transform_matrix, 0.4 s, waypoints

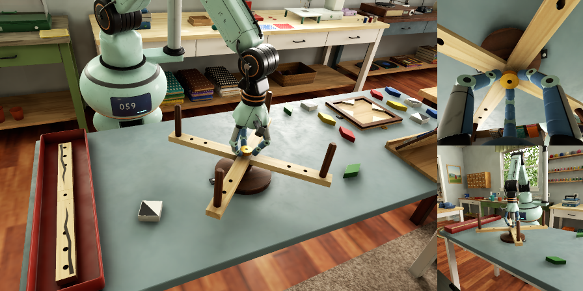R 510 244 877, 0 0 -100, -69 -72 0, 33, tips 0 -26 146, 20 12 147, -21 12 147. Base. Camera 1099 -121 1371, -74 35 -58, 39 92 6
matrix: 0.722 -0.692 -0.004 0.510 -0.692 -0.722 0.000 0.244 -0.003 0.003 -1.000 0.877; gripper: 0.033; thumb: 0.000 -0.026 0.146; index: 0.020 0.012 0.147; middle: -0.021 0.012 0.147
base: 0.000 0.000 0.000

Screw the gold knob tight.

matrix: 1.000 0.008 -0.002 0.509 0.008 -1.000 -0.003 0.244 -0.002 0.003 -1.000 0.877; gripper: 0.039; thumb: 0.000 -0.028 0.147; index: 0.024 0.014 0.146; middle: -0.024 0.013 0.146
